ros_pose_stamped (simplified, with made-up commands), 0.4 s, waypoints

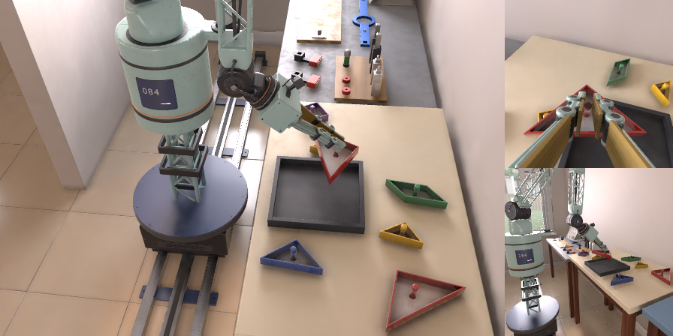R 370 581 121, -12 74 -66, 99 16 0, 14. Camera 1414 556 1015, -71 -14 -69, -16 99 -4
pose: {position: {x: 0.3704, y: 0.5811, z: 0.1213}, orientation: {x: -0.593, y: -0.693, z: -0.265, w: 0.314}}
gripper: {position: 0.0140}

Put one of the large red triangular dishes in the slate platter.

pose: {position: {x: 0.4492, y: 0.4945, z: 0.1166}, orientation: {x: -0.668, y: -0.624, z: -0.294, w: 0.279}}
gripper: {position: 0.0000}
